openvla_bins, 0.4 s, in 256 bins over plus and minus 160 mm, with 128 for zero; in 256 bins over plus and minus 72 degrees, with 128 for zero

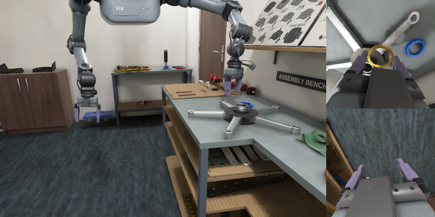R -392 58 1090, -7 97 23, -99 -4 -12, 94. L 351 -83 1055, 3 95 31, 79 -22 58, 75. Base. Camera 363, -3 -95 -30

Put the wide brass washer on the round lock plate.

128 128 128 128 128 128 255 134 152 74 128 128 128 175 128 128 128
